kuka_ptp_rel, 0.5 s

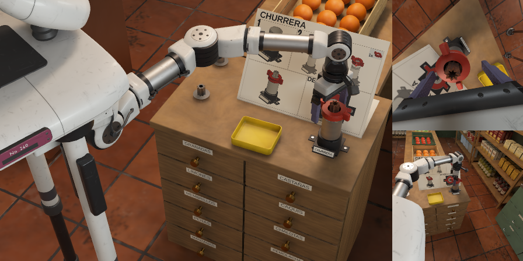R joints -9 96 93 59 82 91 40, 856 -229 891, -1 0 -100, -100 0 1, 109. Torso joints 588. Camera -232 -1019 2099, 43 57 -70, 77 -64 -4

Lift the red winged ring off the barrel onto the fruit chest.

PTP_REL {A1 1.79, A2 -0.02, A3 0.19, A4 -2.23, A5 0.22, A6 0.06, A7 0.42}
GRIP(57.0)
